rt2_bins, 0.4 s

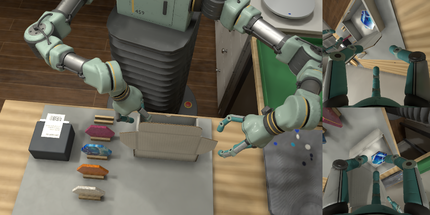R 468 93 960, -17 32 -93, -63 70 35, 46, tips 0 -31 146, 26 15 146, -27 15 146. L 501 379 1025, 14 -54 -83, -21 81 -55, 69, tips 0 43 147, 37 -22 147, -37 -21 147. Camera 948 272 1854, -51 -12 -85, -31 95 6

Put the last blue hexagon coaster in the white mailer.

0 139 87 133 116 113 183 172 128 128 128 128 128 128 128 128 128 128 128 128 128 128 128 130 128 128 128 128 128 128 128 128 128
